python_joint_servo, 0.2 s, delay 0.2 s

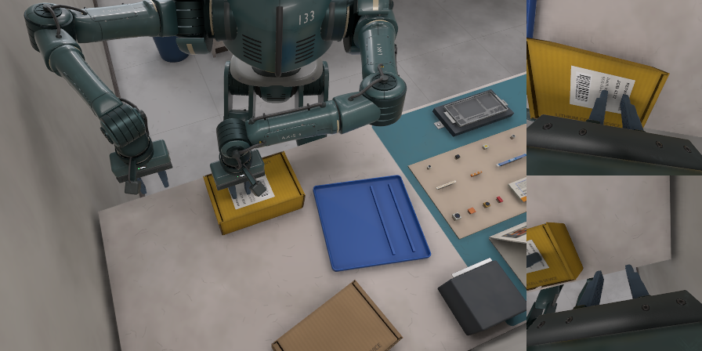R joints 121 55 -118 103 -74 84 23, 453 -281 143, 1 0 -100, 35 -94 0, 40. L joints 97 -2 -97 78 98 -84 100, 435 -89 83, 1 0 -100, 36 -93 0, 24. Torso joints 308. Base. Camera 864 -18 865, -52 -2 -86, -2 100 -1
right.servo_j([2.108, 0.952, -2.059, 1.794, -1.289, 1.467, 0.398])
right.gripper.move(0.040)
left.servo_j([1.690, -0.032, -1.698, 1.360, 1.707, -1.471, 1.749])
left.gripper.move(0.024)
torso.move(0.308)
base.move(0.000, 0.000, 0.000)

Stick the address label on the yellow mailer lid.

right.servo_j([2.111, 0.951, -2.057, 1.793, -1.286, 1.471, 0.399])
left.servo_j([1.770, 0.038, -1.649, 1.474, 1.774, -1.520, 1.793])
left.gripper.move(0.060)
torso.move(0.307)
